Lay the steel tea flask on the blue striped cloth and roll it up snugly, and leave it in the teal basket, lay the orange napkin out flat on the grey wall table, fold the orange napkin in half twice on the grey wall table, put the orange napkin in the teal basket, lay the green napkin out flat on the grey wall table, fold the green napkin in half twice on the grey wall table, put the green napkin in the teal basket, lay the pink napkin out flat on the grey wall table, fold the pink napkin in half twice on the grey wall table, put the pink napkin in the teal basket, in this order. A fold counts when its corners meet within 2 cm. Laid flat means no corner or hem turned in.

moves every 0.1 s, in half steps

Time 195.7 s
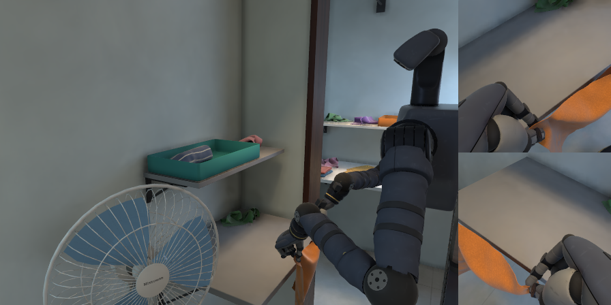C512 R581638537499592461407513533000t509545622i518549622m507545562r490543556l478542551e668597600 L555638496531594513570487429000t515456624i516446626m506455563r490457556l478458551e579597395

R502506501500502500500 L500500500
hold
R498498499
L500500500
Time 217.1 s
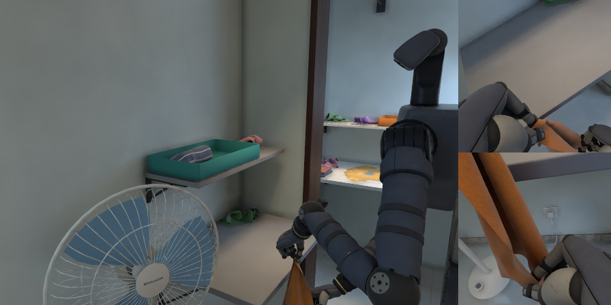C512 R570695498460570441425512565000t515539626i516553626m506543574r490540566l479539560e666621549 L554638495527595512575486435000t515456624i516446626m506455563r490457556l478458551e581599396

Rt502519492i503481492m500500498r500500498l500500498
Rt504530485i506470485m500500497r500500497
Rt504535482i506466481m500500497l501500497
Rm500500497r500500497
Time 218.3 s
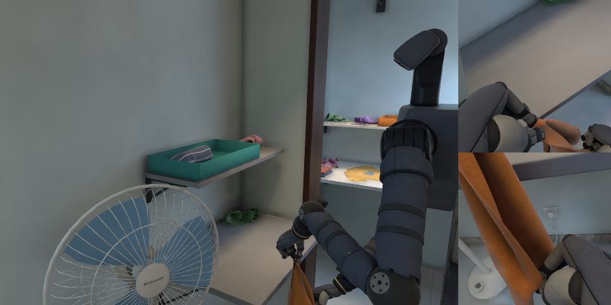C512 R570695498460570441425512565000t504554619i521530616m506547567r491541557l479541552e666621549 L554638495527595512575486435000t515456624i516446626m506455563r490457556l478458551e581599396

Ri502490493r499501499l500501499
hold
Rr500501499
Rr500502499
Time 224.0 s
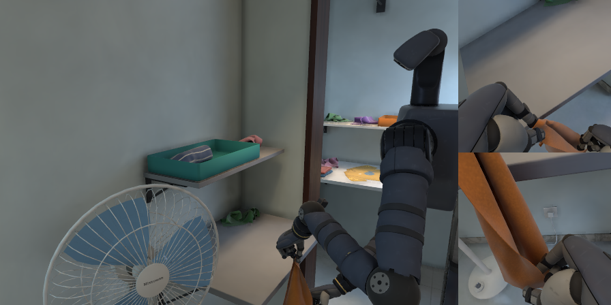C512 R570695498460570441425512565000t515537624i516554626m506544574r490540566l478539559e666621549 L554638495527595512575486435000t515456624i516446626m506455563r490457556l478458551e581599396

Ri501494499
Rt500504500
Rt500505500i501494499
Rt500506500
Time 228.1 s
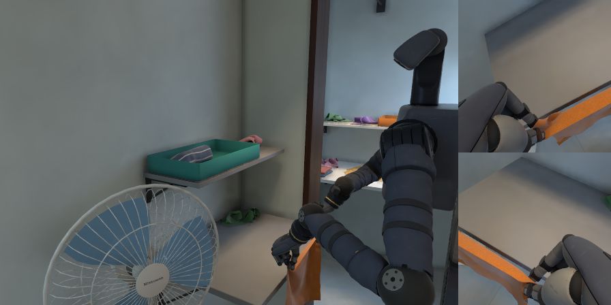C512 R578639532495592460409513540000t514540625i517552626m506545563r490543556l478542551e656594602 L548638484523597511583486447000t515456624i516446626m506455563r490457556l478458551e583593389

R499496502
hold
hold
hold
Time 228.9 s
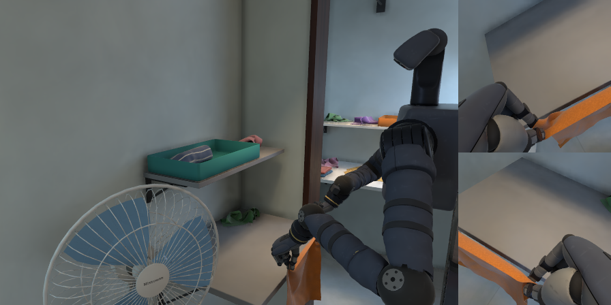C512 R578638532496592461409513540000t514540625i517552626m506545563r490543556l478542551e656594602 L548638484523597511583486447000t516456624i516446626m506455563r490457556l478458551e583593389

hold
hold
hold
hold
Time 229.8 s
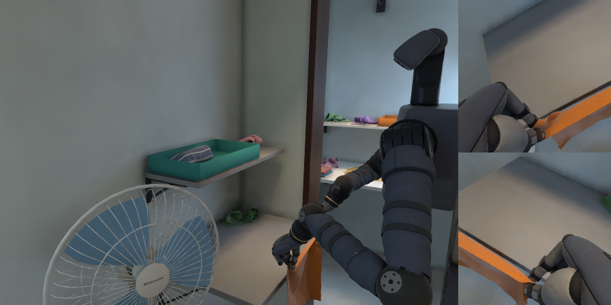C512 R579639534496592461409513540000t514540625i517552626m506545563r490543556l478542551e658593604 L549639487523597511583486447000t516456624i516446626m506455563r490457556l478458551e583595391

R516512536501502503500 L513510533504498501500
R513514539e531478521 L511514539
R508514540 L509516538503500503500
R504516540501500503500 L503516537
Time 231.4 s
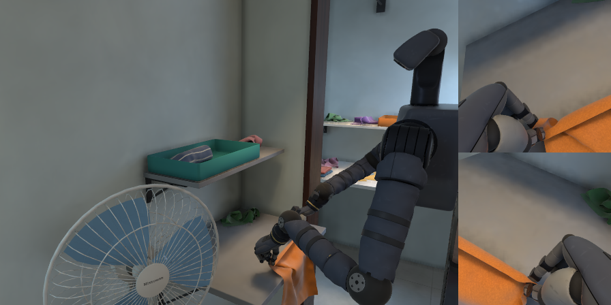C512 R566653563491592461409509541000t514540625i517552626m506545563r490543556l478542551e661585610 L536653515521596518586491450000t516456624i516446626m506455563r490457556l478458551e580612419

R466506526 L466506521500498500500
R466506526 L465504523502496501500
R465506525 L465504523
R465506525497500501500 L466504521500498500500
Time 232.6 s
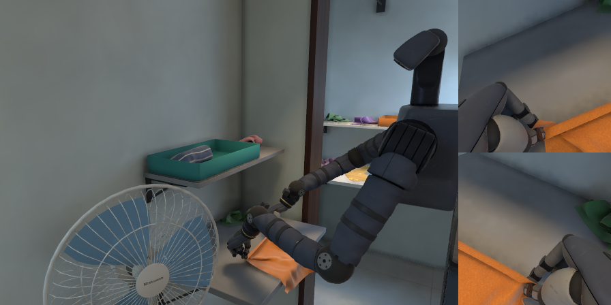C512 R542656579493591458409512540000t514540625i517552626m506545563r490543556l478542551e641580609 L512655530523595519588488454000t516456624i516446626m506455563r490457556l478458551e566610440

R462500526 L466498521499496497500
R465500525499500497500 L466500521
R465500523 L464500520498498499500
R463500524499498497500e460488487 L466500521499498497500
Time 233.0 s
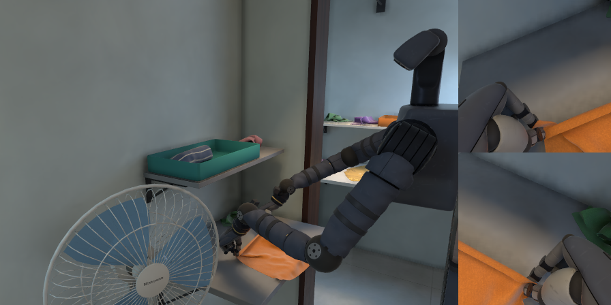C512 R534656584495590457409514539000t514540625i517552626m506545563r490543556l478542551e633579607 L505655535524595519588486456000t516456624i516446626m506455563r490457556l478458551e562608448

R465502525 L466500521499498497500
R463500524 L464500520498498499500
R465502523499500497500 L466498521498496499500
R470498521 L474498518
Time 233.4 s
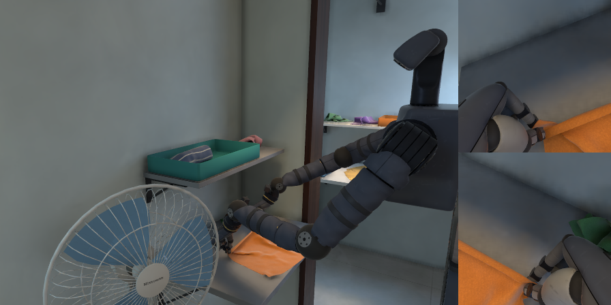C512 R526657589497590456409516538000t514540625i517552626m506545563r490543556l478542551e624578602 L497655540526595518589484458000t516456624i516446626m506455563r490457556l478458551e557604456

R482498514 L480498512
R491500507500498500500 L490498505500500500500
hold
hold
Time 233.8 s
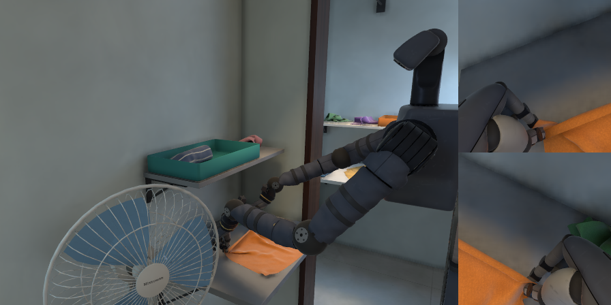C512 R524657590498590456409516537000t514540625i517552626m506545563r490543556l478542551e621579599 L496654541526595518589484457000t516456624i516446626m506455563r490457556l478458551e555602459

L500500500
Lt503469484i507534482
Lt502480490i505525488m500501503r500501502l500501501
Lt500501498i501504497m500502507r500501504l501501503
Lt499515500i499488499m500501506r500503507l501502507
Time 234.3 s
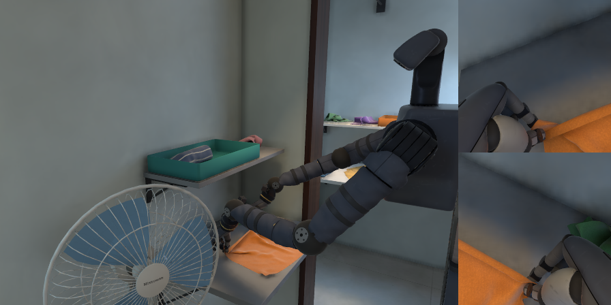C512 R524657590498590456409516538000t514540625i517552626m506545563r490543556l478542551e621579599 L496655541526595518589484458000t516458624i516446626m506456566r490458558l478459552e555602459

Lt499517500i498483500m500501506r500502507l501501505
R500498500 Lt499517501i498485500m500500502r500501505
Lt500507500i500495500m500500502l500500502
Lt500501500i500501500m500500502r500500502
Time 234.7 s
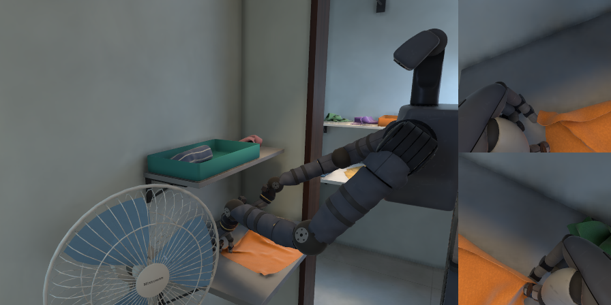C512 R525657591498590456409516538000t514540625i517552626m506545563r490543556l478542551e622579599 L495655541526595518589484458017t515475624i515431625m506457571r490460565l479460557e555602459

Lt500502500i500498500l500500502
L498496499t500509500i500491500m500500502
L494490498t500504500i500497500m500500502
L491478495t500509500i500491500
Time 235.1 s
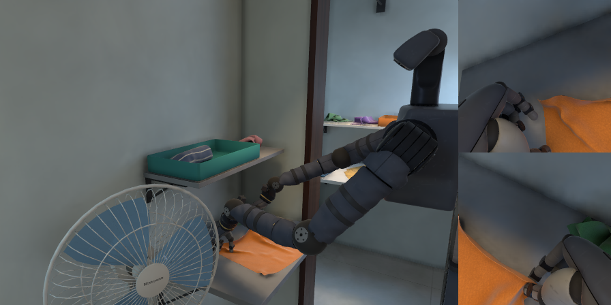C512 R524657591498590456409516538000t514540625i517552626m506545563r490543556l478542551e622579599 L495654541526595518589484458024t515481624i515426626m506457574r490460566l479460559e555602459

L490468492i500494500
L489460489
L491458486
L495466485
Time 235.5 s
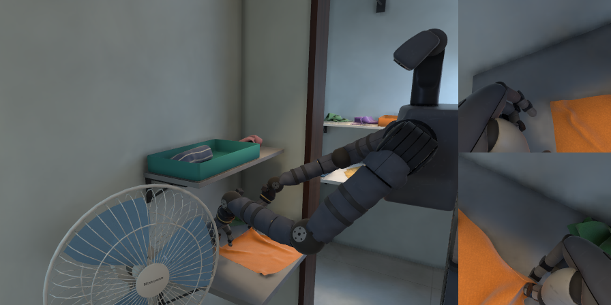C512 R524657590498590456409516538000t514540625i517552626m506545563r490543556l478542551e622579599 L493645539526595518589484458033t515486624i515420626m506457574r490460566l479460559e553600456

L501476487e491494484
L503488493
L501496498
hold
hold
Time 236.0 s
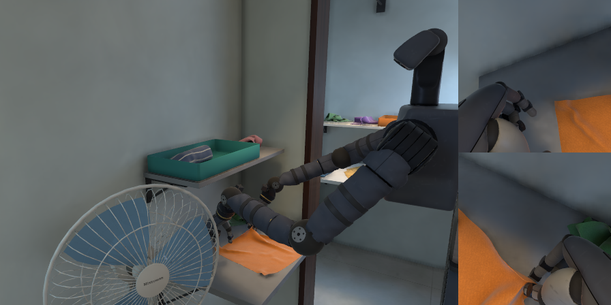C512 R524657590498590456409516538000t514540625i517552626m506545563r490543556l478542551e622579599 L493642537526595518589484458033t515486624i515420626m506457574r490460566l479460559e552599454

R499500504
R499500508
R499500508t502507497i501493497m500500502r500499502l500499501
R500500506t501503499i500498499m500500506r500498506l501498505
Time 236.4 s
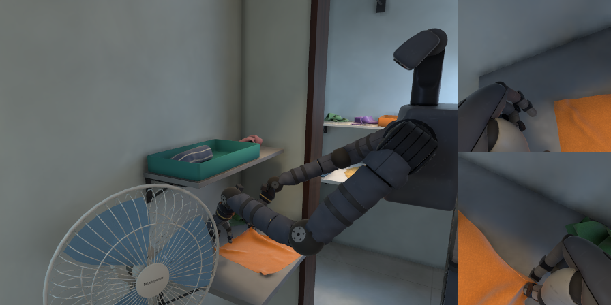C512 R524657592498590456409516538000t514540625i517552626m506545563r490543556l478542551e621579599 L493642537526595518589484458033t515486624i515420626m506457574r490460566l479460559e552599454

R498496506t501491499i498513500m500497509r500496507l500499506
R496490505t501497500i499505500m500499508r500498507l501499507
R497478507t501489499i498512499m500500505r500499505
R501468509t500485500i499515500r500500502
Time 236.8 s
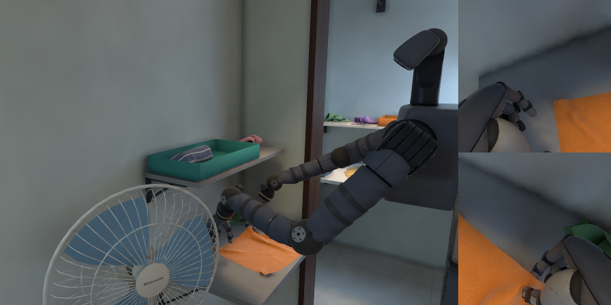C512 R524654593498590456409516538002t515534624i516560625m506543573r490540565l479540559e621578600 L493642537526595518589484458033t515486624i515420626m506457574r490460566l479460559e552599454

R504460506t500479500i499521500m500500501r500500501
R507460503i500515500
R504474501
hold
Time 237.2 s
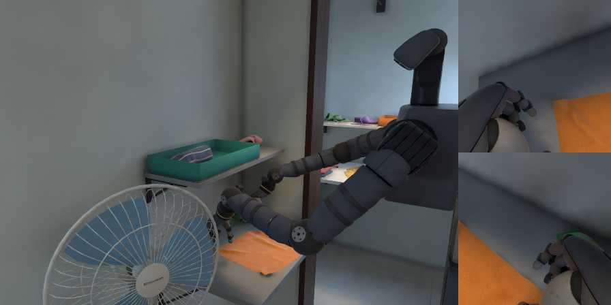C512 R524647594498590456409516538032t515514624i515580625m506543574r490540566l479540559e624574604 L493642537526595518589484458033t515486624i515420626m506457574r490460566l479460559e552599454

R501500498
hold
hold
hold
R500500500
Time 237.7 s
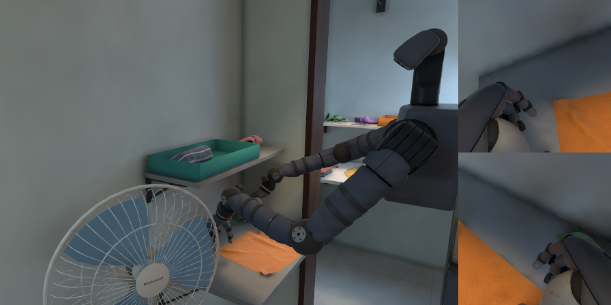C512 R525647594498590456409516538034t515513624i515580625m506543574r490540566l479540559e624574604 L493642537526595518589484458033t515486624i515420626m506457574r490460566l479460559e552599454

R506496496502502501500e506488511 L506496496
R518488486507502505500 L516490491502502505500
R534478474510502508500 L532486484505506510500
R549472461513502511500 L547480478507510516500
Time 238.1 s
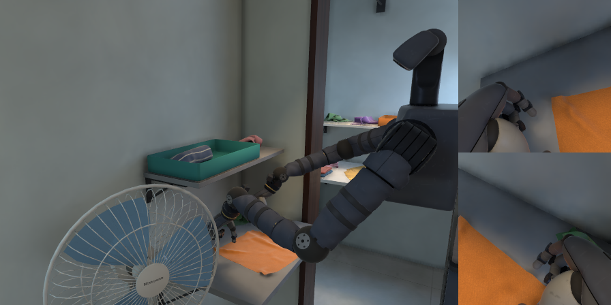C512 R530644590493592462409510540034t515513624i515580625m506543574r490540566l479540559e629571609 L498640535521596520588490455033t515486624i515420626m506457574r490460566l479460559e554602450

R560470455516504513500 L556478472509512516500
R562472451516504513500 L559480469509512516500
R559476452516504515500 L559486469508510518500
R561482453516504515500 L561490470508510518500
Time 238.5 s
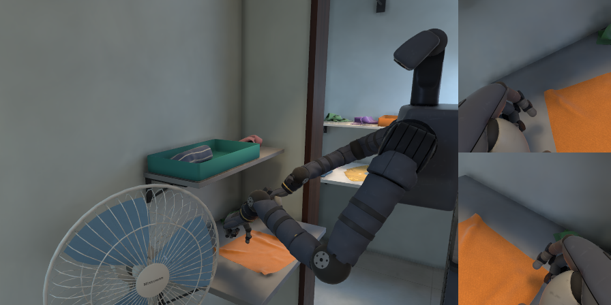C512 R543638580482595474410495543034t515513624i515580625m506543574r490540566l479540559e644572614 L510636528509597524585505447033t515486624i515420626m506457574r490460566l479460559e562607435

R564490452516504515500 L564494469510510519500
R564496452516502515500e551528496 L567496466510510519500
R564500452516500515500 L568500464509508516500
R564502452514500514500 L567502466509506516500
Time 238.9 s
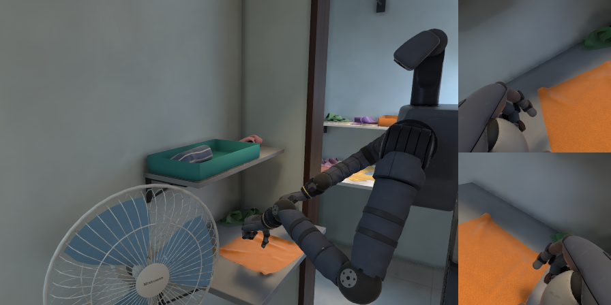C512 R557637570471595486412479543034t515513624i515580625m506543574r490540566l479540559e656579613 L525635521497595531579521443033t515486624i515420626m506457574r490460566l479460559e574610420

R565504454514502514500 L569504467509504516500
R565504454514502514500e543528484 L571506466509504516500
R565506454512500513500 L572506464509506516500
R562506456512500513500 L570508463507506516500
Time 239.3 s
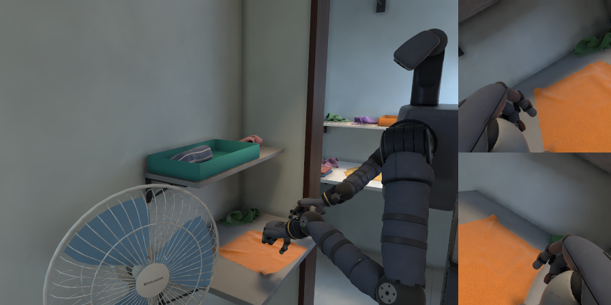C512 R571637561460592495416466541034t515513624i515580625m506543574r490540566l479540559e666585610 L540636513487592537573535442033t515486624i515420626m506457574r490460566l479460559e591609407

R554506461511500511500 L562510468506504513500
R539504470509500510500 L547510478505502508500
R524504482 L528508487504502506500
L510504495
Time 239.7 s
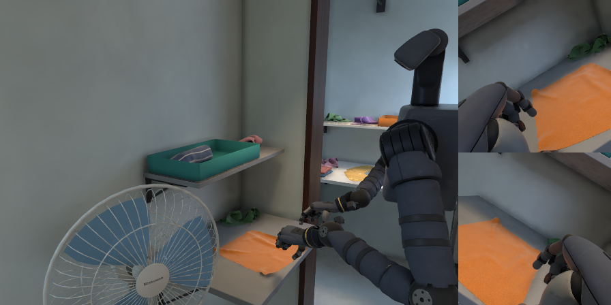C512 R579638555455589500418458539034t515513624i515580625m506543574r490540566l479540559e673590606 L549638509481589541570541441033t515486624i515420626m506457574r490460566l479460559e605607400

R501502498500500500500
hold
L500500500
hold
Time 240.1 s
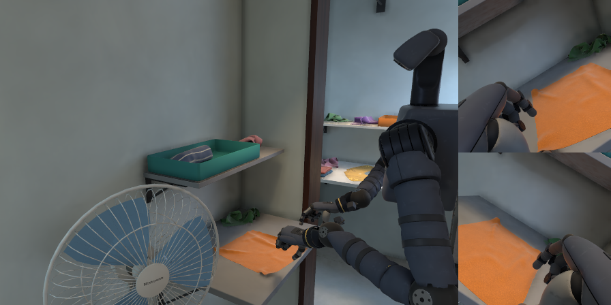C512 R579638555455589500418458539034t515513624i515580625m506543574r490540566l479540559e673590606 L549638509481589541570541441033t515486624i515420626m506457574r490460566l479460559e605607400

L499500502
L487502512497498497500e474506511
L472502523494496493500e455514528
L456506536489494489500e442524550
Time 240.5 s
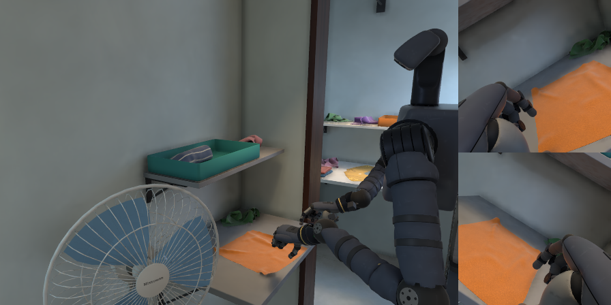C512 R579638555455589500418458539034t515513624i515580625m506543574r490540566l479540559e673590606 L545638512484591538572537442033t515486624i515420626m506457574r490460566l479460559e600608403

L445508547486494486500e432528570
L439510551485494483500e430524580
L441512552485492483500e435518584
L443512553485492483500e438512588
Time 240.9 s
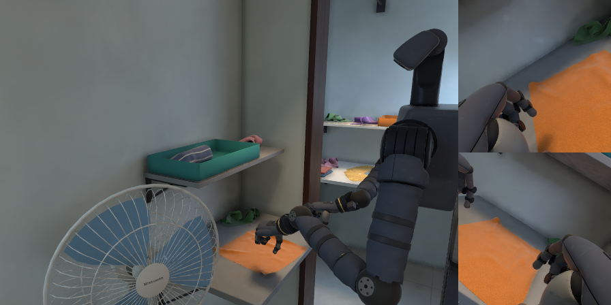C512 R578638555455589500418458539034t515513624i515580625m506543574r490540566l479540559e673590606 L532641523494596526579521443033t515486624i515420626m506457574r490460566l479460559e585614420

L445514554485492483500e442504589
L444516556485490483500
L446518556486488482500
L448520557486488482500
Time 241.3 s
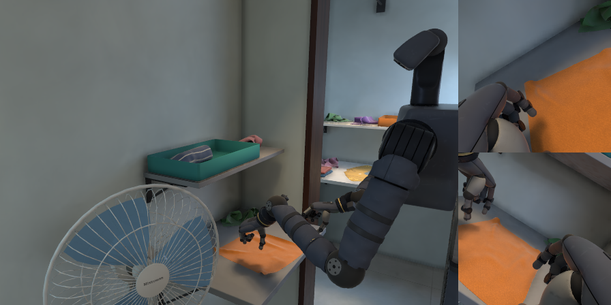C512 R578638555455589500418458539034t515513624i515580625m506543574r490540566l479540559e673590606 L520645535506599515585503448033t515486624i515420626m506457574r490460566l479460559e573614441

L450522558486488482500
L451530554486488480500e446464584
L454536547486488480500e446458573
L465534529492490488500e469472552
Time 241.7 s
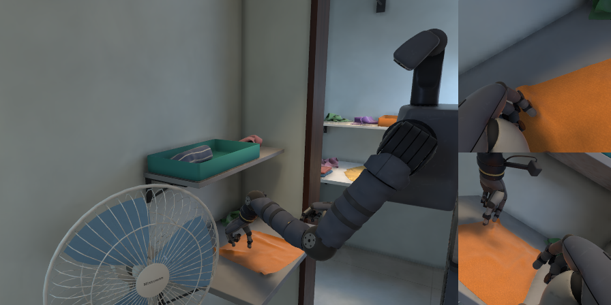C512 R578638555455589500418459539034t515513624i515580625m506543574r490540566l479540559e673590606 L510652546520598506588484456033t515486624i515420626m506457574r490460566l479460559e562607460

L480530514
L492518503
hold
R500500500 L501502498
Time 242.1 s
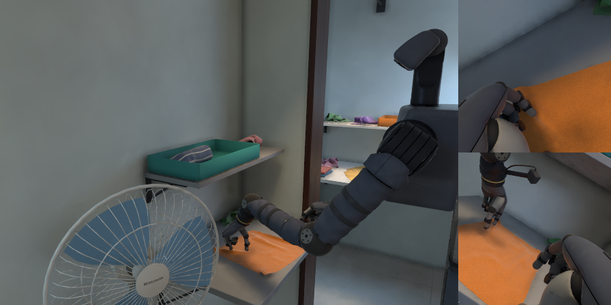C512 R579638555455589500418458539034t515513624i515580625m506543574r490540566l479540559e673590606 L508655547520598506589484457033t515486624i515420626m506457574r490460566l479460559e561605464

hold
hold
hold
L498502499
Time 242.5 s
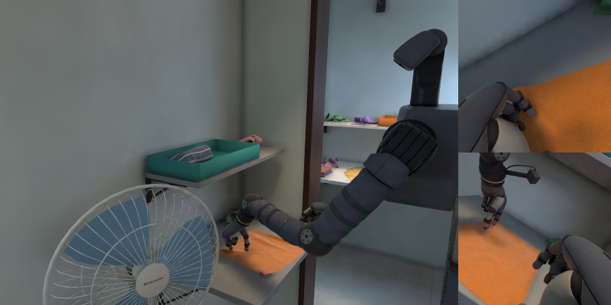C512 R578638555455589500418458539034t515513624i515580625m506543574r490540566l479540559e673590606 L508656547520598506589484457033t515486624i515420626m506457574r490460566l479460559e561605463

L496506500
L492510503
L490512505
L488508504
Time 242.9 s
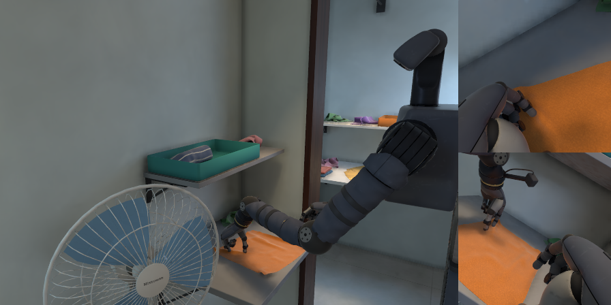C512 R578638555455589500418458539034t515513624i515580625m506543574r490540566l479540559e673590606 L506658548520598506589484457033t515486624i515420626m506457574r490460566l479460559e561604465

L485504505
L483502504
L482500502
L482500502
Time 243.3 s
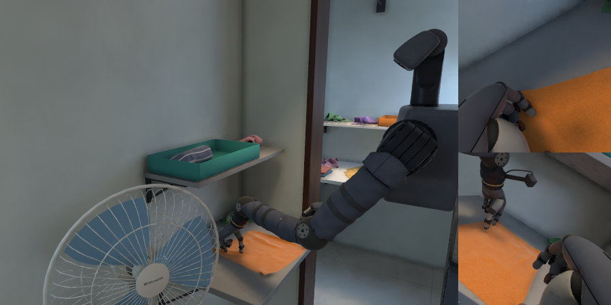C512 R578638555455589500418458539034t515513624i515580625m506543574r490540566l479540559e673590606 L503658549520598506589484457033t515486624i515420626m506457574r490460566l479460559e559603467

L481500504
L482500502
L482500502
L481500504
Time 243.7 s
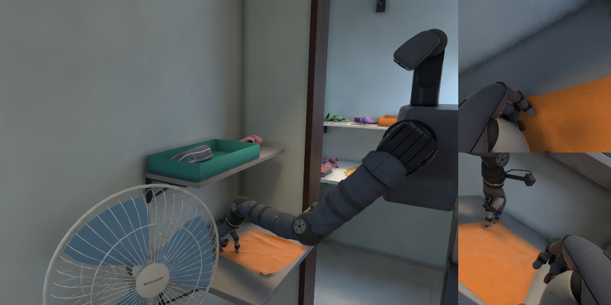C512 R578638555455589500418458539034t515513624i515580625m506543574r490540566l479540559e673590606 L499659549520598506589484457033t515486624i515420626m506457574r490460566l479460559e557600469

L484500502
L484498502
L482498502
L487500501
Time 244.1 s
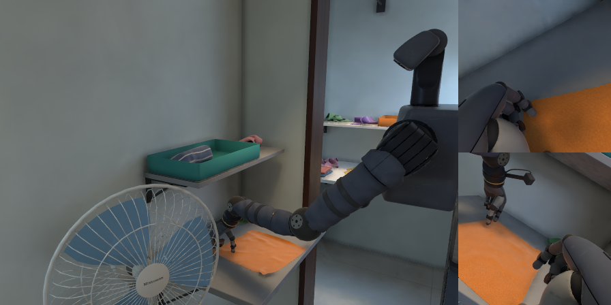C512 R578638555455589500418458539034t515513624i515580625m506543574r490540566l479540559e673590606 L495659550520598506589484457033t515486624i515420626m506457574r490460566l479460559e555598472

L491500501
L494500500
hold
hold
hold
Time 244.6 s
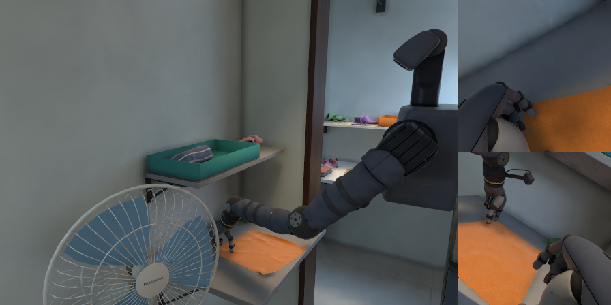C512 R578638555455589500418458539034t515513624i515580625m506543574r490540566l479540559e673590606 L494659550520598506589484457033t515486624i515420626m506457574r490460566l479460559e555597473

L503488499500502500500
L503474497
L507462494501502503500
L512454492502502505500
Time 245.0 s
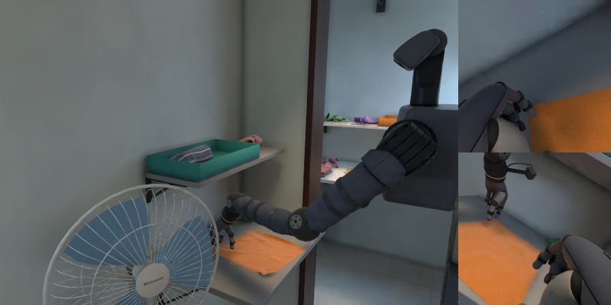C512 R578638555455589500418458539034t515513624i515580625m506543574r490540566l479540559e673590606 L495654549519598506588485456033t515486624i515420626m506457574r490460566l479460559e554598470

L522456483505504508500
L530464473506506511500
L535474466508506512500
L537480465509506510500
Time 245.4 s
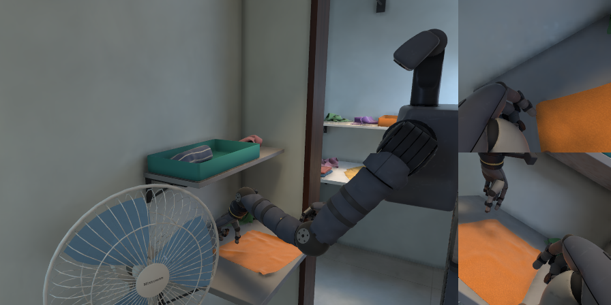C512 R578638555455589500418458539034t515513624i515580625m506543574r490540566l479540559e673590606 L500645544511599511588495452033t515486624i515420626m506457574r490460566l479460559e558604458

L531490469506504507500
L521496478503502503500
L513498490501502503500
hold
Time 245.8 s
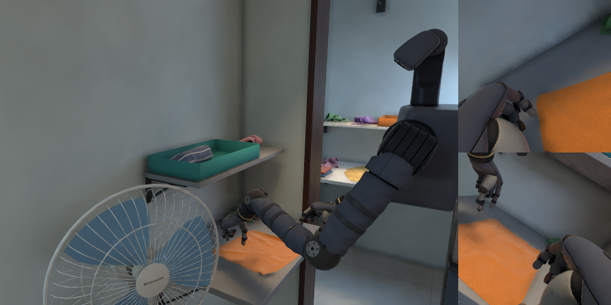C512 R578638555455589500418458539034t515513624i515580625m506543574r490540566l479540559e673590606 L505643539507599514587501450033t515486624i515420626m506457574r490460566l479460559e562608450

hold
hold
R500500500500500496500e490494505 L508500490499502497500e496498488
R500500500497500490500 L519500479499504497500e499500474
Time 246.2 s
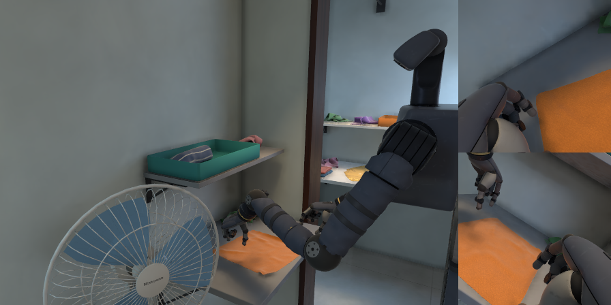C512 R579638555457590500417461539034t515513624i515580625m506543574r490540566l479540559e672590606 L507643538508599513586499449033t515486624i515420626m506457574r490460566l479460559e561607449

R498502499495498485500 L531502469499506497500
R496504499494498483500 L539502461497508497500
R496506500493498480500 L544504459497510497500
R497510503493498478500 L544506459497512497500
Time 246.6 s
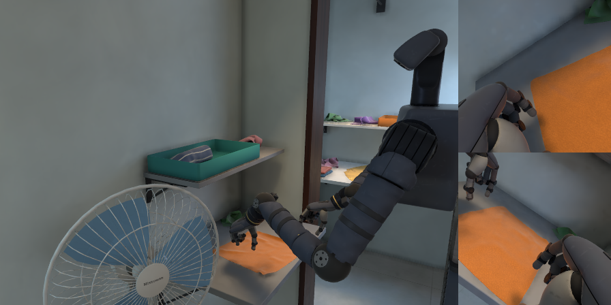C512 R578640555470595495412475540034t515513624i515580625m506543574r490540566l479540559e668588608 L516644529511599511583497444033t515486624i515420626m506457574r490460566l479460559e564609440

R497514503493498478500 L543508461495512496500
R497518501492498476500 L543510461496510494500
R497524501492498476500 L542512463498510495500
R495526502492498476500 L544514464497512497500
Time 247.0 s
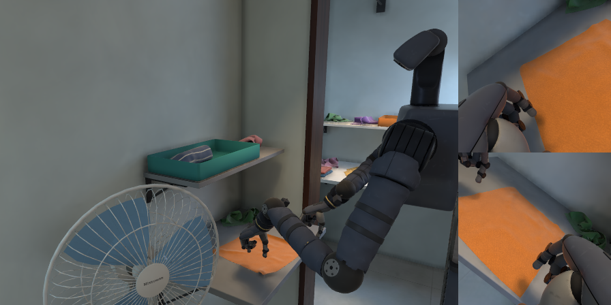C512 R578645555488599489408493539034t515513624i515580625m506543574r490540566l479540559e663586609 L525647521514599507577493437033t515486624i515420626m506457574r490460566l479460559e568609429

R495530502491496473500e466488506 L545518466495514496500
R497534503491496473500 L545524468496512494500
R497540501494498483500 L539534472497508497500
R500544500 L532540478499504497500
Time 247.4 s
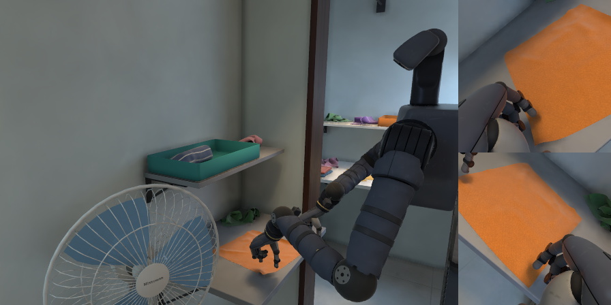C512 R578653555504599484408510537034t515513624i515580625m506543574r490540566l479540559e657585609 L535653514517598503572489431033t515486624i515420626m506457574r490460566l479460559e572609421

R503538499499500497500 L523536485
R501526498 L514528491
R500514500 L506516496
R499506502
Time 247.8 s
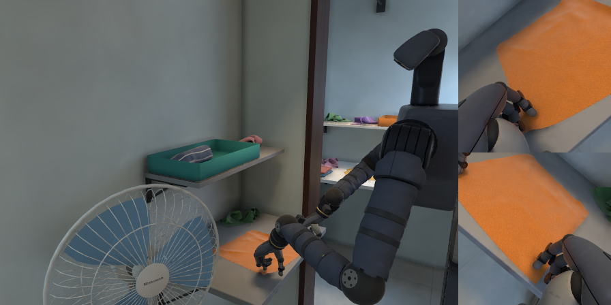C512 R578658555505598483408511537034t515513624i515580625m506543574r490540566l479540559e657588608 L537658512518598503572489431033t515486624i515420626m506457574r490460566l479460559e575610418

hold
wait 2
L502502501
R500502500
L500504500
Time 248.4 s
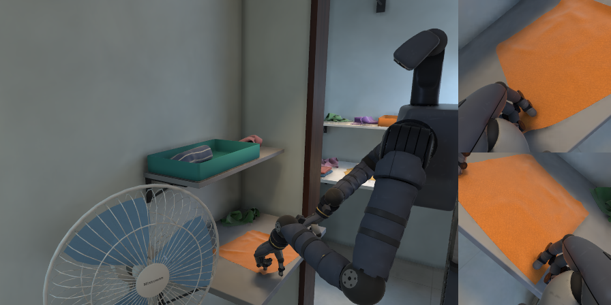C512 R578658555505599483408511537034t515513624i515580625m506543574r490540566l479540559e657588607 L537658512518598503572489431033t515486624i515420626m506457574r490460566l479460559e575610419

R501502498 L500504500
R501502498 L502504501
L503506499
R503502497 L507506494
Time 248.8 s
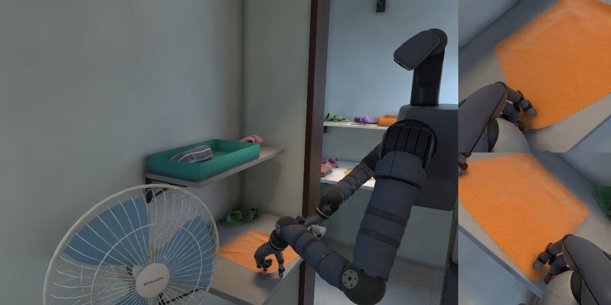C512 R578659555505599483408511537034t515513624i515580625m506543574r490540566l479540559e657588607 L537659512518598503572489431033t515486624i515420625m506457574r490460566l479460559e576610419

R504504495 L513506490
R505504493 L516504487
R507504494 L517504485
R507502494 L515504484i500502500
